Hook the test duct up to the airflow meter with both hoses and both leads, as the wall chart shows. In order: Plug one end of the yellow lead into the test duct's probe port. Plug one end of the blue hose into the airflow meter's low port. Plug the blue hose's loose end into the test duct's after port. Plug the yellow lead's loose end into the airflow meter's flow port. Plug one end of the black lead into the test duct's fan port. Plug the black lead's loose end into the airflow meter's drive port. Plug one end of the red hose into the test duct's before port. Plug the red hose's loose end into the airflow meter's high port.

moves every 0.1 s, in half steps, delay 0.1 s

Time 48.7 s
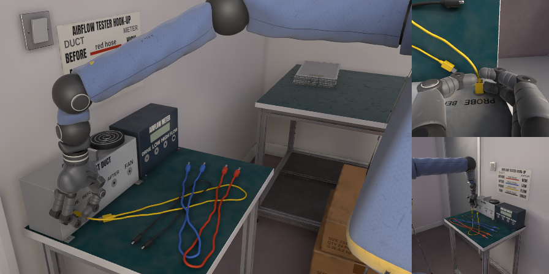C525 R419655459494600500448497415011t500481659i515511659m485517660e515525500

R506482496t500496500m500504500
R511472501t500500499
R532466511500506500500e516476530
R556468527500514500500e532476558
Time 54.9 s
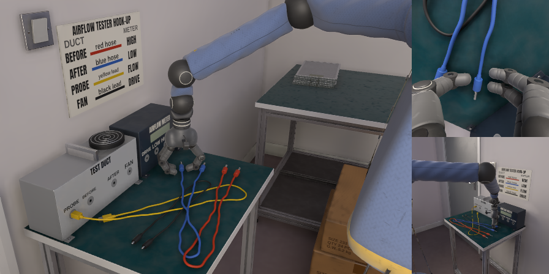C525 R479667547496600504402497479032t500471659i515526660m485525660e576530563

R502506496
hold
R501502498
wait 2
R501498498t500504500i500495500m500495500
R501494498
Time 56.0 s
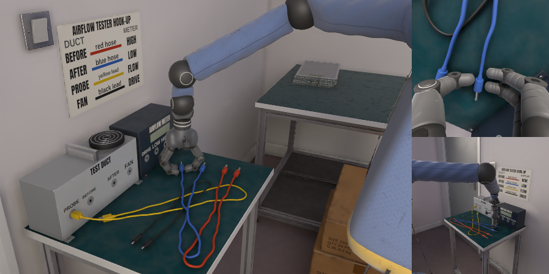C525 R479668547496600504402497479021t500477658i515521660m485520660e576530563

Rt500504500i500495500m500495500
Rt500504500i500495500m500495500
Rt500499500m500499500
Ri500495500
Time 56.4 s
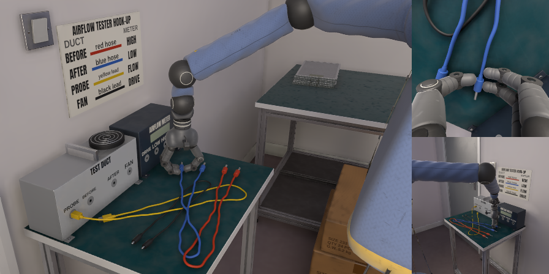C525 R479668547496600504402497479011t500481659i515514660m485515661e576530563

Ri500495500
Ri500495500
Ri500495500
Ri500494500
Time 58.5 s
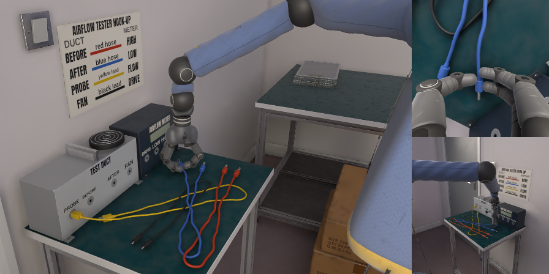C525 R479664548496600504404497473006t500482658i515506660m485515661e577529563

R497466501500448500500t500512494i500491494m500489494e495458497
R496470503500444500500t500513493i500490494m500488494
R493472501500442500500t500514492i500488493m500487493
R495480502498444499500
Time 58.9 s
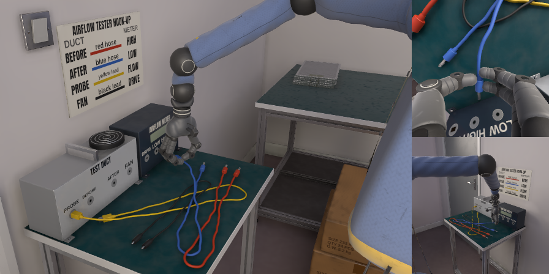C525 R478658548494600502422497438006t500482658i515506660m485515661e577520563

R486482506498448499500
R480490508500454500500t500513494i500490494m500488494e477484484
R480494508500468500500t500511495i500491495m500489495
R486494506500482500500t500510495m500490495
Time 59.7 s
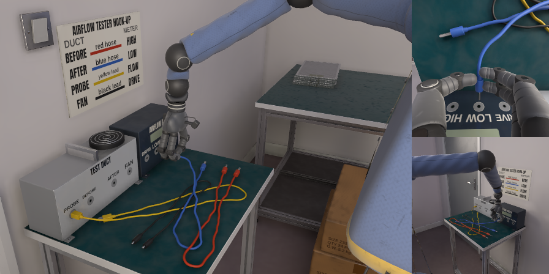C525 R473655551494600499454497411006t500482659i515507661m485515661e573514560

hold
hold
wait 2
R496498500
R488496503501500498500
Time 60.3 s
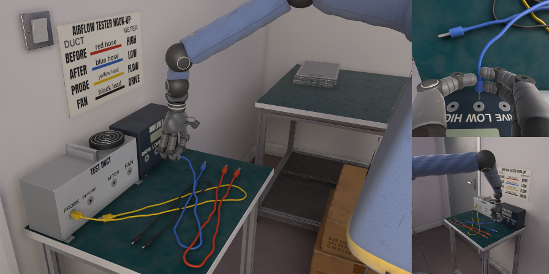C525 R473655551494600500454497411006t500482659i515507661m485515661e573514560

R482496505
R479496506498502499500
R481496506
R486496506500500500500
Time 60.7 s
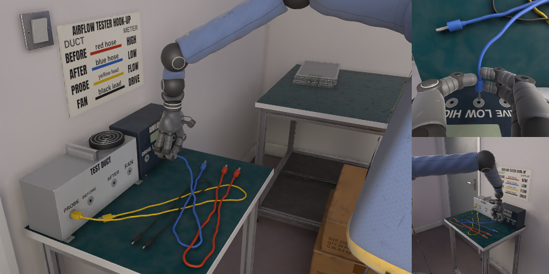C525 R470655552495600500454497411006t500482659i515507661m485515662e570515559

R489496504
R490498502
R493498501
hold
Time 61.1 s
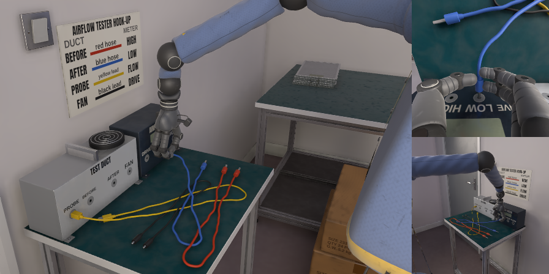C525 R467655554495600499454497411006t500482659i515507661m485515661e568516557

hold
Rt500512493i500489493m500488493
hold
R496496498
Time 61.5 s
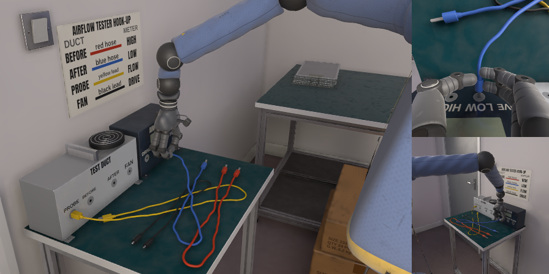C525 R466655554495600499454497411006t500482659i515507661m485515661e567516557

R491498500t500512494m500488494
R485498504t500514493m500487493
R481496506500498500500t500515492i500487492m500486492
R478496509
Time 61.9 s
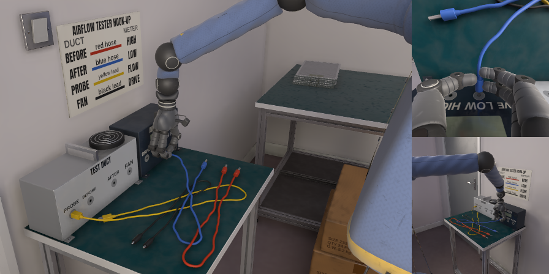C525 R465655555495600499454497411006t500482659i515507661m485515661e566516556

R474496512502496501500
R475496510
R480496510e475506483
R477496511
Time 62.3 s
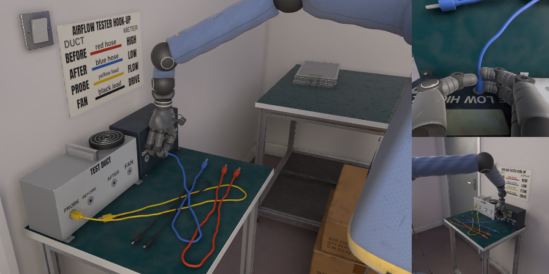C525 R462655556495600499455497411005t500483658i515507661m485515661e563517555

R477496511500500500500
hold
hold
hold
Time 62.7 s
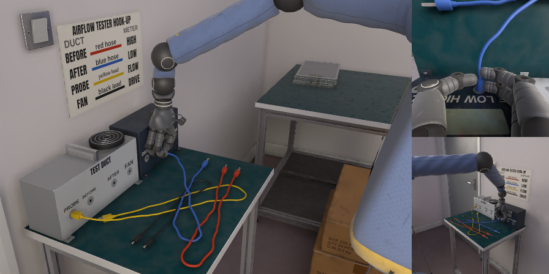C525 R462655556495600499456497410006t500483658i515507661m485515661e562517554

hold
R489496504t500513493i500488493m500487493
R498496499t500506496i500498496m500495496
R499496497t500496501i500510499m500505499
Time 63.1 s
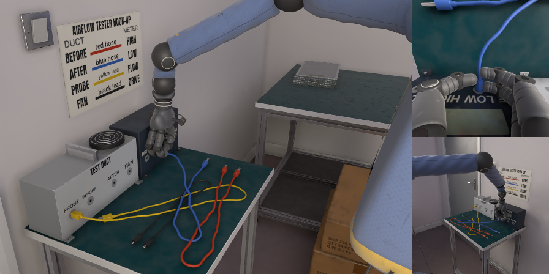C525 R462655556494600500456497410006t500483658i515507661m485515661e563517555

R499496497t500491502i500517500m500510499
R499492497t500490503i500517500m500511500
R500488496t500493500i500511500m500510500
R502480496t500498499i500504499m500507500
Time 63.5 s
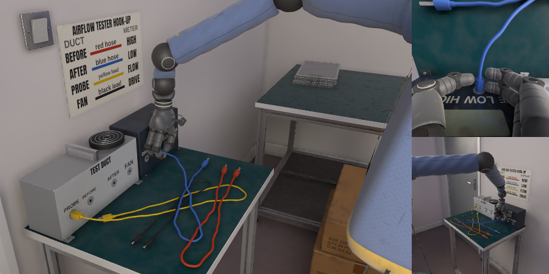C525 R462655556494600499456497410023t500475660i515521661m485521660e564516555

R507472495501504498500m500505500
R526466493501516498500
R546468492500532500500m500498500
R556478494500548500500e551502532
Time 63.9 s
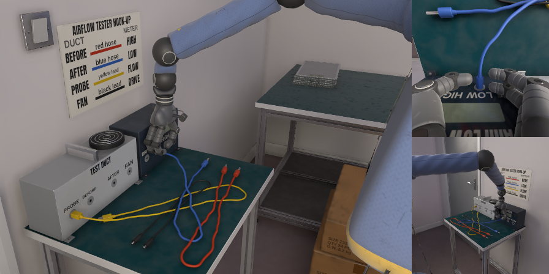C525 R464650556495600500451498413031t500473659i515525660m485529660e567513557

R556488499500558500500m500496500e547508527
R555494500500560500500e544512524
R556498503501560498500
R555494507501560498500
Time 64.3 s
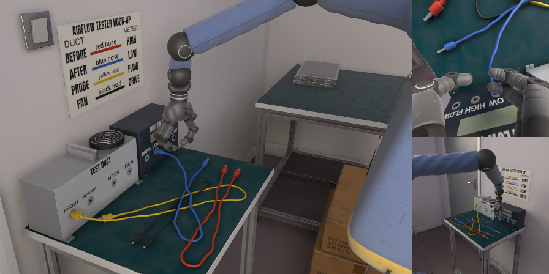C525 R477648556495600502421497439029t500473659i515525660m485525660e579513564

R555496507500560500500
R556500508500560500500
R554502508500558500500e542518518
R550506507501556498500e533516514
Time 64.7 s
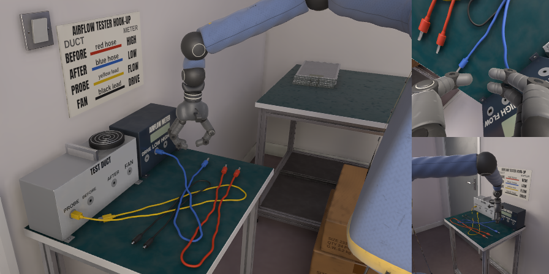C525 R489647558496600504402497481029t500473659i515525660m485525660e591517569

R545510504501550498500e530520512
R534516503501534498500e522520509
R521516503500518500500
R509510500500508500500
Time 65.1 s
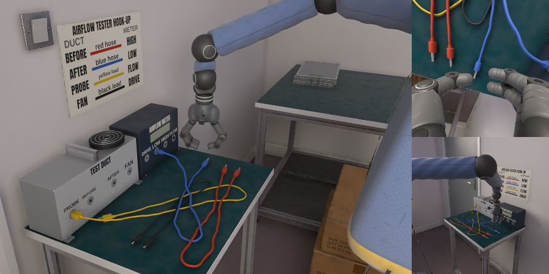C525 R499650560498600506401497516029t500473659i515525660m485525660e598520572

hold
hold
hold
R499510493
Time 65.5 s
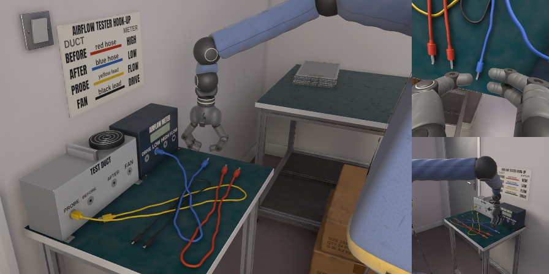C525 R500652560498600505402497520029t500473659i515525660m485525660e599521572

R497526488500504500500
R494542481500506500500
R493550479500506500500
R494550484
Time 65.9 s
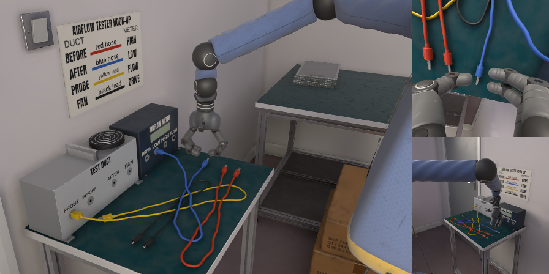C525 R499658558498600505403497522029t500473659i515525660m485525660e596525572

R498540490502502501500e485528495
R502528496e487516496
R503518499
R501508498
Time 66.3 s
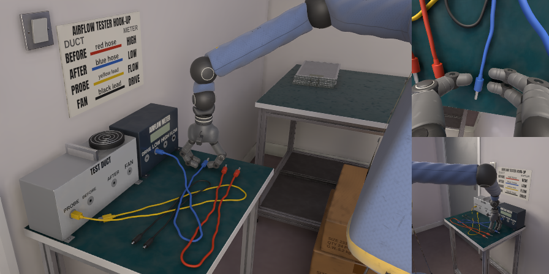C525 R498667556499600506403498524029t500473659i515525660m485525660e593530570

hold
Ri500500501
hold
Rt500503500i500497501m500496500
R501498498t500504500i500496500m500495500
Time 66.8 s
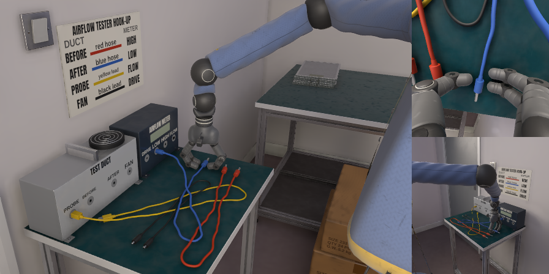C525 R498668556498600506403497524029t500473658i515525659m485525660e593531570

R501494498t500504500
Rt500504500i500496500m500495500
Ri500496500m500495500
Rt500503500i500496500m500495500
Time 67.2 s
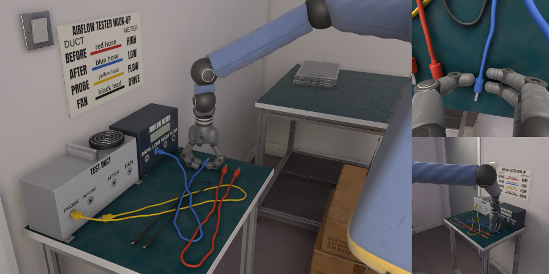C525 R498668556498600506403497524019t500478658i515520659m485519660e593531571

Rt500503500i500496500m500495500
Rt500504500i500496500m500495500
Rt500504500i500496501m500495500
Rt500499500i500496501m500501500
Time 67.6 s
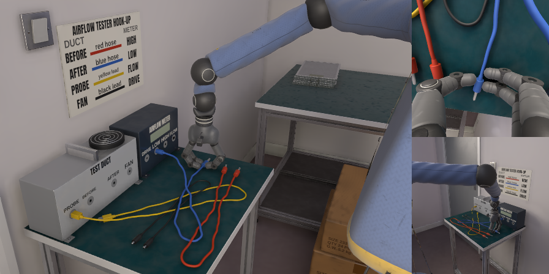C525 R498668556498600506403497524011t500481659i515516659m485514660e594531571

Ri500495500
Ri500494499
Ri500494500
Ri500495500
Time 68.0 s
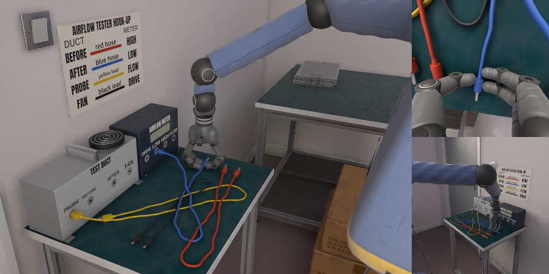C525 R498668556498600506403497524011t500479659i515511660m485516660e593531571

Ri500495500
Ri500494500
Rt500502499i500499499m500499499
Rt500508497i500496497m500495498
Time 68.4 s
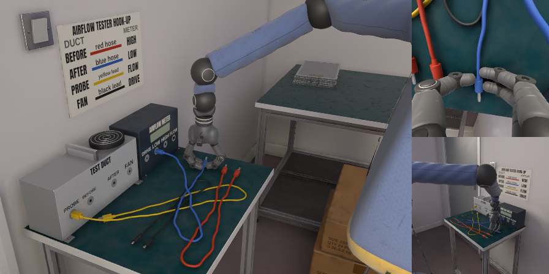C525 R498668556498600506403497524010t500479659i515507661m485516660e593531571

Rt500513494i500492494m500490495
R499490497t500516492i500489493m500488494
R498478495500498500500i500489493
R497458492500492500500m500487494
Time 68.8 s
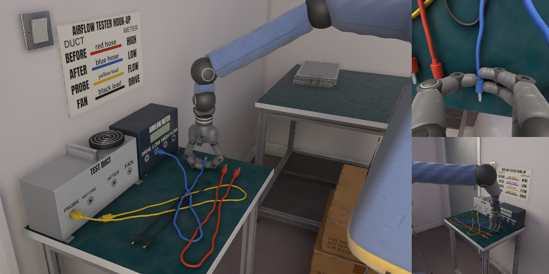C525 R498667556498600506403497524006t500483658i515506660m485516660e594531571

R493434488498482499500
R486416480498472499500t500510495i500491495m500489495e498450499
R476414466498466499500e484448492
R464426451498462499500e468452484
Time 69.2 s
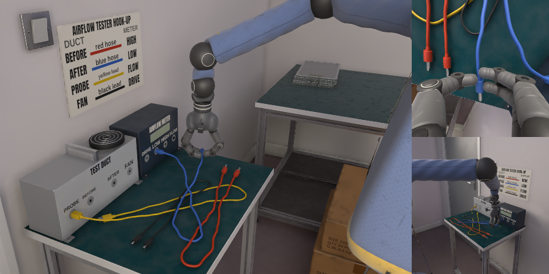C525 R496653553497600505400497508006t500483658i515506660m485516661e594523571

R453446437498462499500t500512494i500490494m500488494
R445466426498462499500t500513493i500489494m500487494
R441484420498462499500i500489493m500486493
R442496418498462499500e425496463
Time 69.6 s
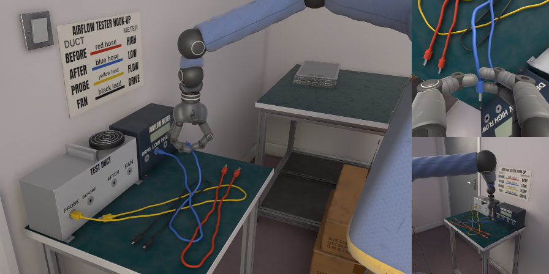C525 R487643541497600503402497483005t500483658i515506660m485516661e585515567

R442498418498462499500t500514493i500489493
R439496419498462499500t500511495i500491495m500488495
R442498418498464499500t500510495i500492495m500489495
R440496417498464499500e426498451
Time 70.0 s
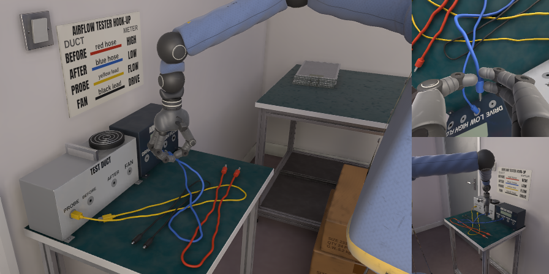C525 R472643522497600501412498452005t500483658i515506660m485516661e569513558

R439498419498462499500t500511494i500491494m500488493e426494446
R439500419498462499500t500513493i500489494m500486493e429502445
R440508422498462499500t500514492i500488493m500485492e432510444
R442522432498464499500e434516443
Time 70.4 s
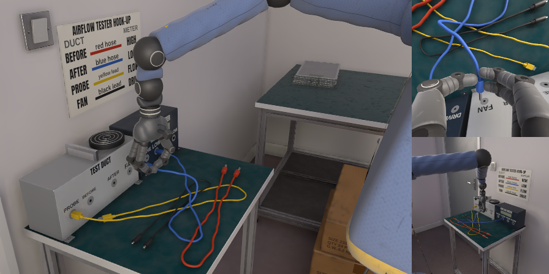C525 R459643504499600499430498429005t500483658i515505660m485516661e553513546

R450542447498466499500e440530446
R461548465500474500500t500513493i500490493m500487493e454534457
R478540485499484502500t500514492i500489493m500485492e476528477
R493524496e489520490
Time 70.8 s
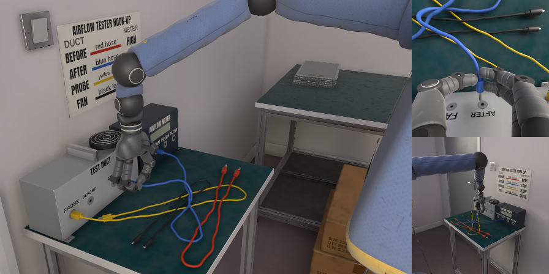C525 R449652494500600498447498415005t500483658i515505660m485516661e540517535

R498508499t500513493m500486493e498512499
R499500497502500501500t500510495i500492495m500489494e495508496
R502500496
hold
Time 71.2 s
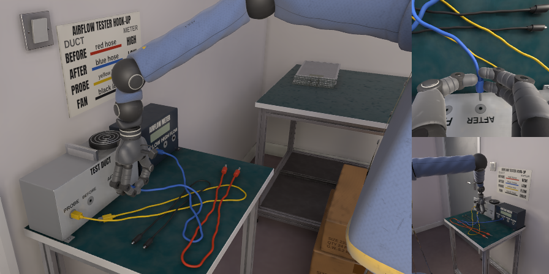C525 R448655495500600498449498414005t500483658i515505660m485516661e538519533

hold
R496498500
R489496504
R483496507501500503500
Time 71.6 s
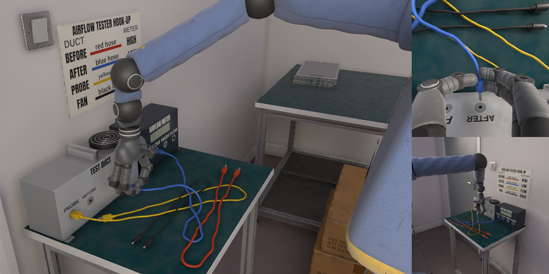C525 R447655495500600498449498414005t500483658i515505660m485516661e538519533

R480496508
R484498506
R485498504
R487496505
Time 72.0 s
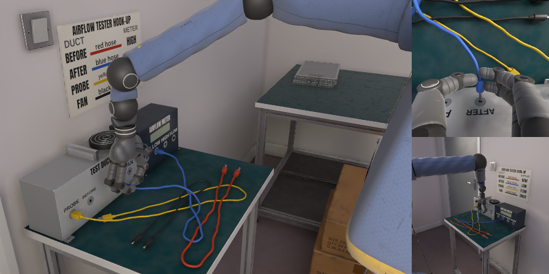C525 R444655497499600498449498414005t500483658i515505660m485516661e537520532

R489496504
hold
hold
hold
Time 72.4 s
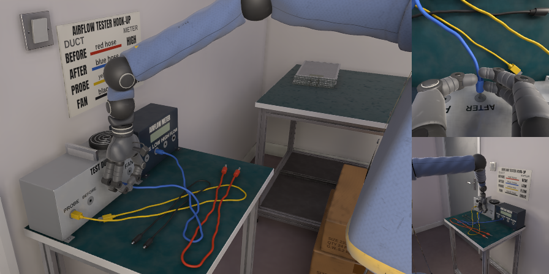C525 R441654498499600498449498414005t500483658i515505660m485516661e536520531

R496498500
R489498504
R484498506501498503500
R479496507503494504500t500512494i500491494m500488494
R477496511503492504500t500513493i500490494m500487493
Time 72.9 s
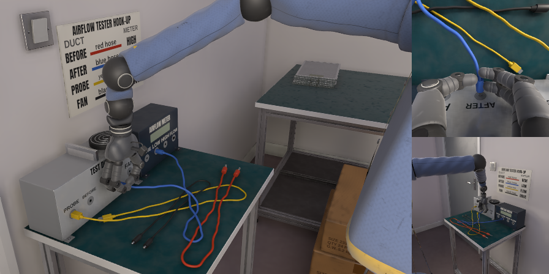C525 R439655499498600498449497414005t500483658i515505660m485516661e535520530

R474496512t500514492i500489493m500486492
R477496511501498503500
R480496510t500514492
R480494510500500500500
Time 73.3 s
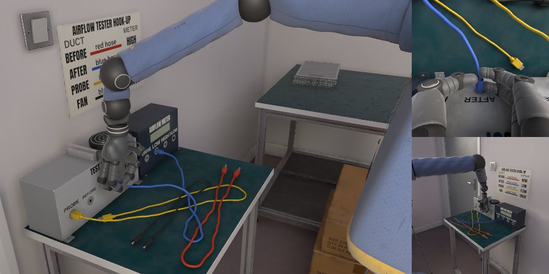C525 R437655500496600499453497412005t500483658i515506661m485515661e534521529

hold
hold
R489496504
R498496499t500508495i500496495m500492494e497496496
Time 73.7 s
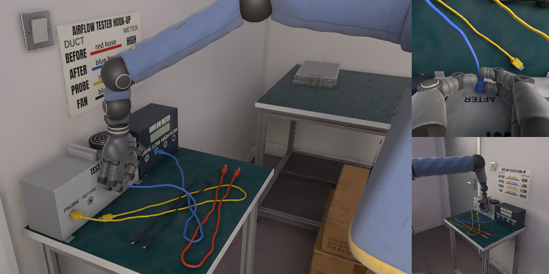C525 R436655500496600499454497411005t500483658i515506661m485515661e534521529

R499496497t500496501i500510499m500503498
R499494497t500489501i500521501m500510499
R499492497t500487502i500520500m500512499
R500490496t500489501m500512500
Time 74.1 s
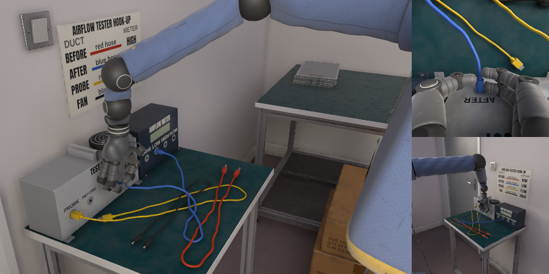C525 R436655500496600499453497412014t500480658i515514660m485518660e534520529

R501480494t500496500i500506499m500510500
R504470491500500500500i500501500
R511466477500492500500t500501499m500504500
R518470462500480500500m500499500
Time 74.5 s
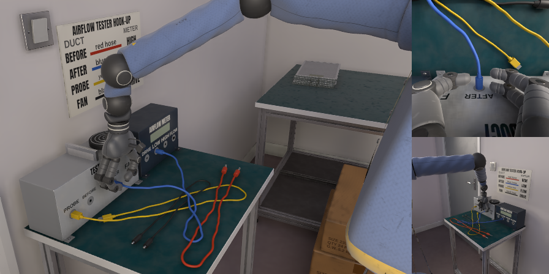C525 R437652500495600499454497411036t500470659i515528660m485530660e535518530

R513478455500472500500m500497500
R501488452500468500500m500496500
R493496450500466500500e474490467
R488498452500464500500
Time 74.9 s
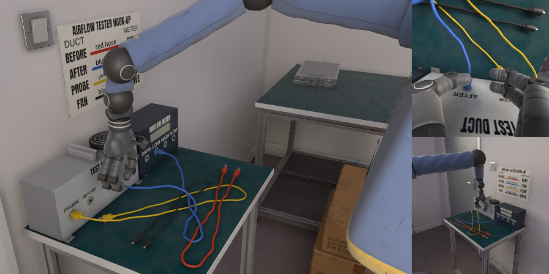C525 R439647491495600499472497404035t500471658i515527660m485529660e535513529

R485498453500464500500
R485500453500466500500
R487506458499468502500
R488512461499472502500
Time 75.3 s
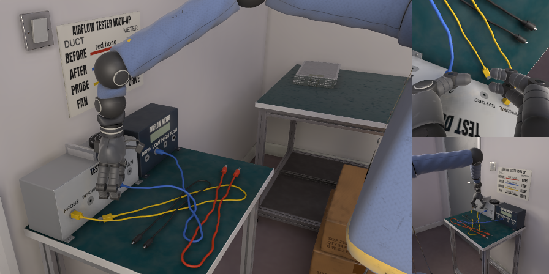C525 R436647481496600498498498400034t500471658i515527660m485528660e529510521

R492516471500480500500
R494516481500488500500
R497510492
hold
